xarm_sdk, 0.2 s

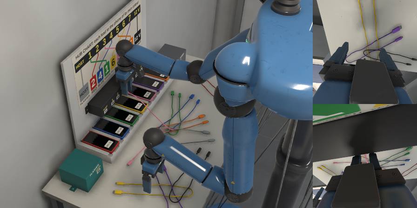R 641 -151 949, 0 0 -100, 0 -100 0, 27. L 331 202 886, 0 0 -100, 0 -100 0, 94. Base. Camera -88 1055 2106, 33 -68 -66, -90 -44 1
right.set_servo_cartesian([640.9, -151.3, 949.5, -179.9, 0.0, 0.2])
right.set_gripper_position(242)
left.set_servo_cartesian([330.6, 201.8, 886.3, -180.0, -0.1, 0.0])
left.set_gripper_position(850)
base.move(0.0, 0.0, 0.0)

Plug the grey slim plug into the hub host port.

right.set_servo_cartesian([624.4, -151.6, 961.3, -179.9, 0.0, -1.8])
left.set_servo_cartesian([330.4, 201.8, 886.4, -180.0, -0.1, 0.0])
base.move(0.2, 0.0, 0.0)
